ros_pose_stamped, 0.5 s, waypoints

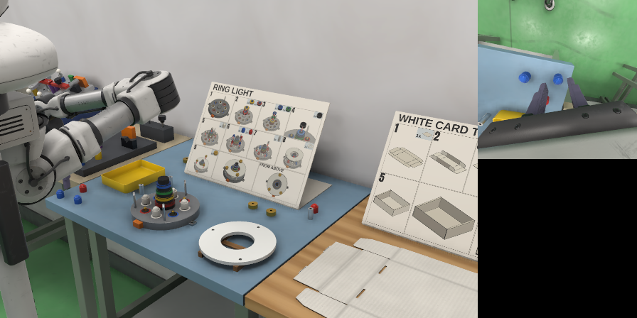R 498 316 45, 0 0 -100, -41 91 0, 39. Base. Camera -219 -927 668, 72 58 -38, 62 -78 -2
pose: {position: {x: 0.4982, y: 0.3159, z: 0.0449}, orientation: {x: 0.212, y: -0.977, z: -0.001, w: 0.000}}
gripper: {position: 0.0387}
base: {forward: 0.0000, left: 0.0000, turn_left: 0.000}

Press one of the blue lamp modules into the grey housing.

pose: {position: {x: 0.4970, y: 0.3183, z: 0.0187}, orientation: {x: 0.212, y: -0.977, z: -0.001, w: 0.000}}
